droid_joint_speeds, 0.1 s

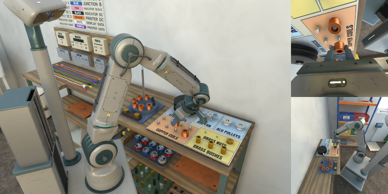R joints -12 16 -11 117 33 66 -136, 431 114 71, -24 44 -86, -89 -46 0, 33. Torso joints 370. Base. Camera 78 -622 668, 23 84 -49, 96 -29 -4

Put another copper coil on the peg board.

[0.00, 0.00, 0.00, 0.02, 0.01, -0.02, 0.00, 0.82, 0.000, 0.000, 0.000, 0.00]
